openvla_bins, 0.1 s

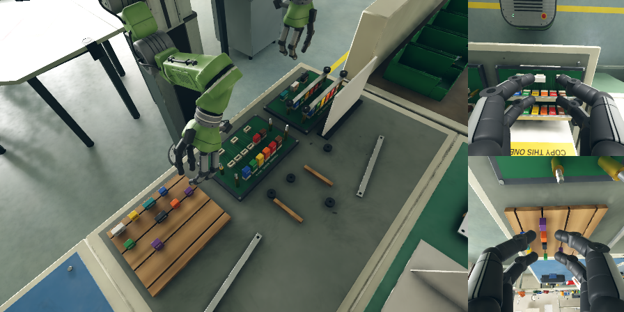R -105 44 630, -30 81 51, 71 54 -44, 25, tips 19 -21 146, 18 20 146, -18 20 146, -18 -21 146. L 197 -343 803, 7 57 82, 69 -62 37, 32, tips 18 24 147, 18 -24 147, -18 -24 147, -18 24 147. Base. Camera 1492, -7 -57 -82

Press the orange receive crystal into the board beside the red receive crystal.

115 140 125 128 128 128 52 128 128 128 128 128 128 128 128 128 128 128 128 128 128 128 128 128 128 63 128 128 128 128 128 128 128 128 128 128 128 128 128 128 128
